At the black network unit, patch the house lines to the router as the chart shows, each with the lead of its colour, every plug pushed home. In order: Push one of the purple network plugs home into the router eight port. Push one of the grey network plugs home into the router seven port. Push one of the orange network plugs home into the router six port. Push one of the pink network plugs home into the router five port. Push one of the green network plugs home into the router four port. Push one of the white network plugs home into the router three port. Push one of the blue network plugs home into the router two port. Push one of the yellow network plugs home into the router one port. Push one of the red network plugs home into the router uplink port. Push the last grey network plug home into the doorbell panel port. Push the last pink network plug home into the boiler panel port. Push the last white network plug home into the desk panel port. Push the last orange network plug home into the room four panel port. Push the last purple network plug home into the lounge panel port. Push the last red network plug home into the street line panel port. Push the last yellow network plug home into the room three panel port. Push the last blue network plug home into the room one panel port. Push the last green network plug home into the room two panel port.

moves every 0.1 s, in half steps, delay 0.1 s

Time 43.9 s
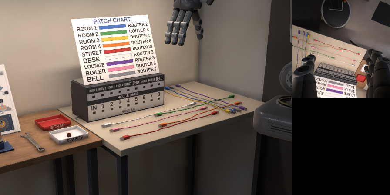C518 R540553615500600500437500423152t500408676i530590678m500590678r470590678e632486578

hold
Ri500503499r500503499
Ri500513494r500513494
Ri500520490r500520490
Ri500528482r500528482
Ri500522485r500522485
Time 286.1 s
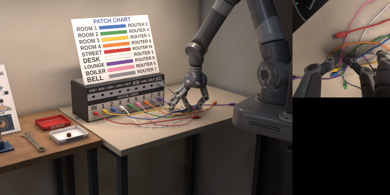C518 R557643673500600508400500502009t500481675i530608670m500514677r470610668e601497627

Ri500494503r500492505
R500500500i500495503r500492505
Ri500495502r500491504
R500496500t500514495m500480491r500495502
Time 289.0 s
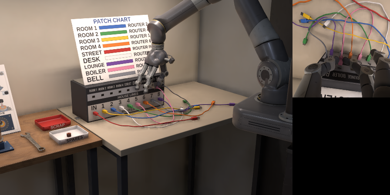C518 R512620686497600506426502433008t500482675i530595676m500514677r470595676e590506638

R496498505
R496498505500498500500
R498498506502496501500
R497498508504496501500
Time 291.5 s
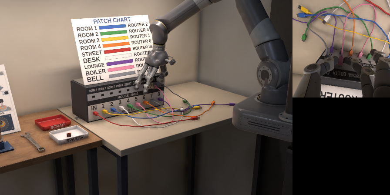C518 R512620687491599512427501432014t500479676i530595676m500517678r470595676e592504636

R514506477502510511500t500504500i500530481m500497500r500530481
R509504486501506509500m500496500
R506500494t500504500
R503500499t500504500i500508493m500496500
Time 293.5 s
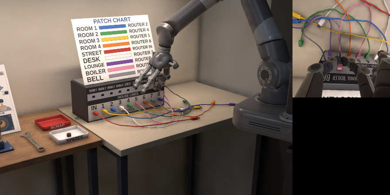C518 R513621684484598514423497437000t500487676i530611668m500508678r470610668e596501632

R483498524i500493504r500492505
R482498528i500493504r500492505
R481500532i500494503r500492504
R481500532i500495502
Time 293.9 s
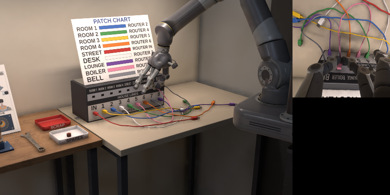C518 R512621684485598513423496437000t500487676i530602673m500508678r470601674e595502634

R489500521i500496502
R497500508i500496502r500497501
R502500501i500496502
R503500497i500497501
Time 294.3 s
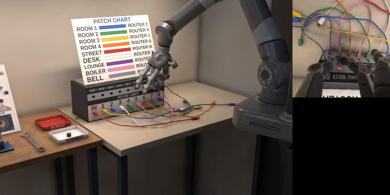C518 R513621685485598514423497437000t500487676i530597675m500508678r470596676e595502633

R503502499
R502502501
hold
hold
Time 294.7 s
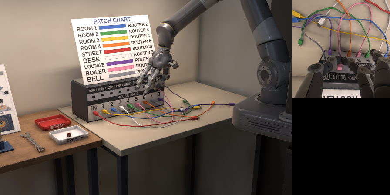C518 R513621684484598515423497437000t500487676i530594676m500508678r470594676e596501632

R500500500t500530482i500503499m500457469r500503499
R503496499t500515491i500515492m500477485r500514493
R511488491t500496498i500521487m500503497r500526484
R523482482t500490500i500524484m500513500r500522486
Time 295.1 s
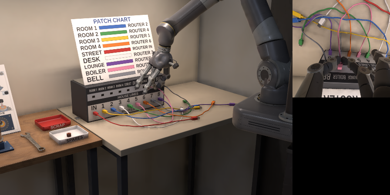C518 R513621684484598515423497437000t500487675i530602673m500508678r470602673e596500632

R546492476t500488501i500518487m500514501r500516489
R565508478499506497500t500490502i500512491r500509492
R573532485496524494500t500495501m500505501
R573546489492544491500t500499500r500503497
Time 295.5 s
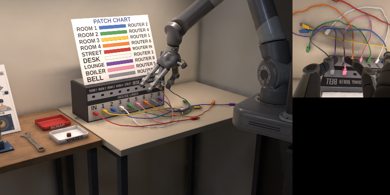C518 R525621680485598515420497440021t500477676i530624658m500521678r470622659e602496626

R568552491489554490500m500499500
R559550493488556492500
R548546495490548492500
R533542496491536495500
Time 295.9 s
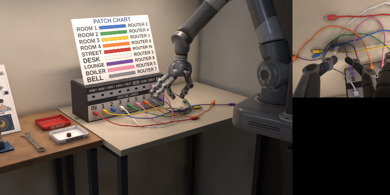C518 R539632678496599510403499477021t500477676i530625657m500521678r470625657e600497626

R518534498495518496500
R509524499
R504514499500500500500
R502506501
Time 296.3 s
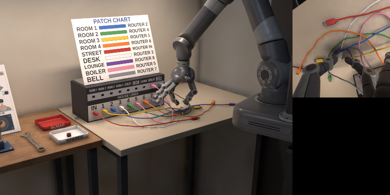C518 R543639677499600507401500488021t500477676i530625657m500521678r470626656e598499630

Rr500499502
hold
hold
R499502502500494500500t500498500m500502500r500496503
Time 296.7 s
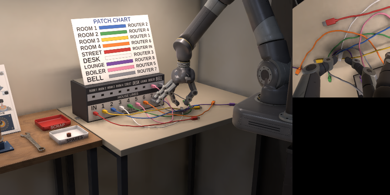C518 R543639677499600508401500488021t500477676i530625657m500521678r470627655e598499630

R501502503500486500500r500498502
R501502503501478498500
R501502504501472498500r500503497
R498504506500468500500
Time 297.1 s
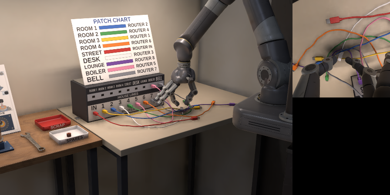C518 R543639677498600508403500475024t500475676i530625657m500523678r470622659e599499631

R498506506500466500500
R500510506500468500500r500504496
R499514504500474500500
R499524504500486500500
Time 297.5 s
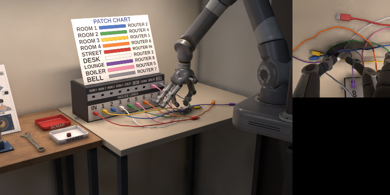C518 R543641679497600507412500452024t500475676i530625657m500523678r470621660e600500634

R499532502500494500500
R499526502
R500514500500502500500
R501506496500512500500r500505496
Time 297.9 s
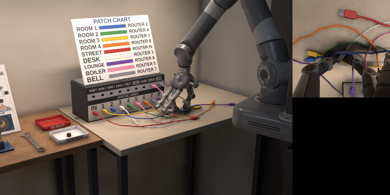C518 R542647679497600507415501448024t500475675i530625657m500523678r470622659e598503637

R501504492500522500500m500499500r500503497
R499504489500528500500t500503499i500498502m500494498r500501499
R500502487500528500500t500507498i500494505m500488496r500495504
R500502487499526502500t500512496i500493506m500482493r500493506
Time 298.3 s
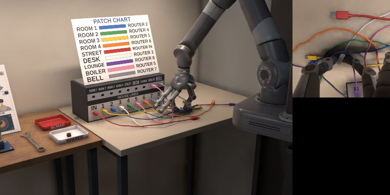C518 R542647678498600508407501463021t500476675i530625657m500520677r470625657e596503636

R499502489499524502500t500500501i500501499m500500501r500501500
R498502493500514500500t500498502m500508503r500504497
Rt500496502m500510504r500505495
Rr500504497
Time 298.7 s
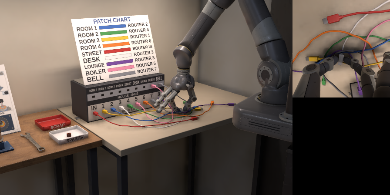C518 R542647676498600508403500475017t500478675i530623658m500518677r470624658e595502634

Rt500497501m500502500
Rt500496501
hold
hold
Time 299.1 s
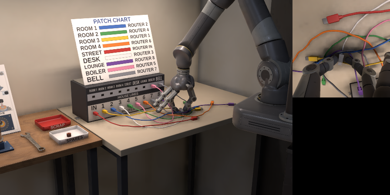C518 R542647676498600508403500475021t500477675i530624657m500522678r470626655e594502634

R503500499502502501500r500499501
R503498497504502501500
R503500491508502501500t500496501
R503502484510502501500t500497501r500499501
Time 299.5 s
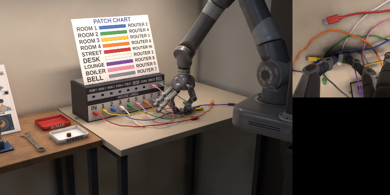C518 R542647676498599511403500476022t500476676i530624657m500521678r470626656e594501632

R505504480512502502500r500499501
R504502482512502502500t500498501r500499501
R504502489r500499501
R501504496t500499501r500499501
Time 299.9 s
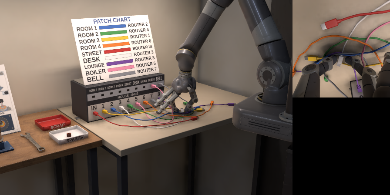C518 R543647673497598519403501478023t500475676i530624657m500522678r470625657e592499626

hold
Rm500500501
hold
Rt500499500r500500499
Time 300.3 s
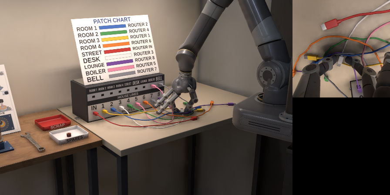C518 R543647673497598519402501478023t500475677i530624657m500522678r470624657e592499626

R501502498500500500500
R502502494503506499500t500499500r500501499
R502502488504512499500t500499500
R501504485505514497500t500500501m500501500
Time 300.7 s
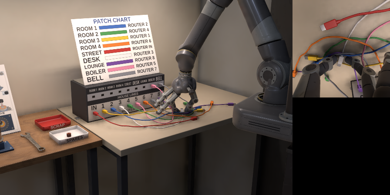C518 R543647672498598521402502481022t500475676i530624657m500521679r470625656e591499625

R503504486505512497500t500501500
hold
R503504492501502498500t500505500m500495500
R503504497t500506500
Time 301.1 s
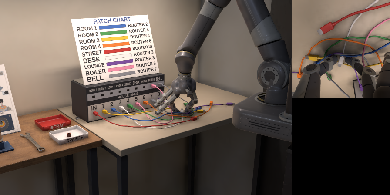C518 R543647671499597524401502488022t500477676i530624657m500522678r470625656e588498621

hold
Rt500506500m500498500
Rt500506500
Rt500502499m500498499
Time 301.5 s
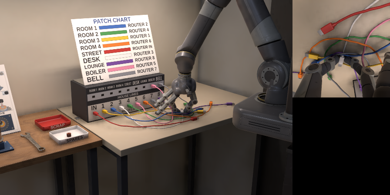C518 R543647670500597524401503488013t500482677i530624657m500519679r470625656e588499621

Rt500506497i500498502m500490497r500497503
Rt500510496i500494505m500483494r500493506
Rt500513495i500493506m500479492r500493506
Ri500493506r500492506
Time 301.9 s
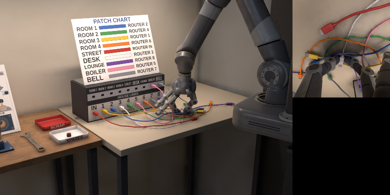C518 R543647670500597524401503488010t500484676i530621660m500517678r470622660e588499621

R502502501i500492506r500492506
R500492506i500492506r500492506
R500480513i500492506r500492505
R501472517t500508497i500492505m500486495r500492505
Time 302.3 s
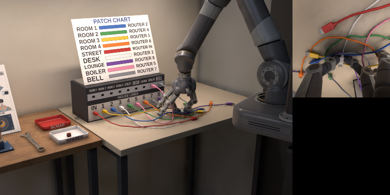C518 R543646671500597524401503488010t500484676i530612667m500517678r470613667e589498621

R501472517t500509496m500485494r500492505
R498482512t500511496i500498501m500483494r500492505
Rt500512495i500496502m500481492r500492505
Ri500495503r500493504
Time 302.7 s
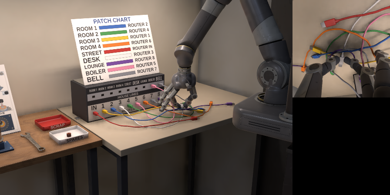C518 R543641674500597524401503488010t500484676i530606671m500517678r470603672e592497620

hold
Ri500496502
hold
R500498500t500513494m500479491
R500488500498494499500t500521490m500468484r500500499
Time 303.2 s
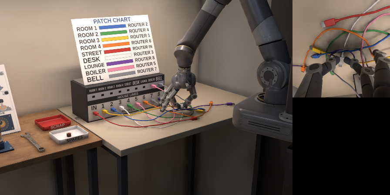C518 R543641674500597524401503488010t500484676i530601674m500517678r470599675e592497620

R500474500496486501500t500525487i500498501m500461478r500499500
R494452498494478500500t500525487i500497501r500498500
R487430494492472499500t500525487r500497501
R473424487491472497500i500497501
